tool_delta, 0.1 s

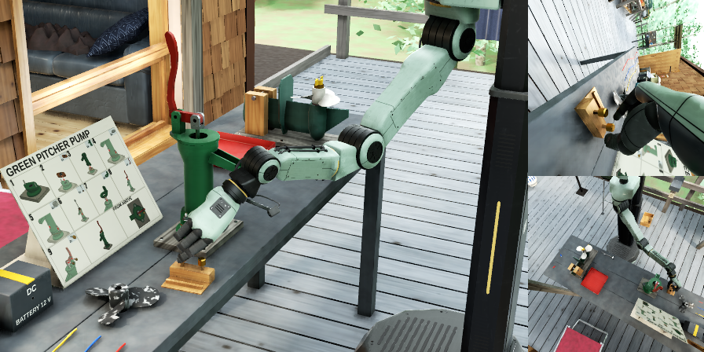R -167 915 1748, -60 77 23, -35 1 -94, 19, tips 20 30 148, 20 82 150, 8 53 90, -13 48 80. Base. Camera 1761, 0 38 92, 100 -1 0

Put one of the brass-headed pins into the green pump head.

R500500512499500500501t500500500i500500500m500500500r500500500
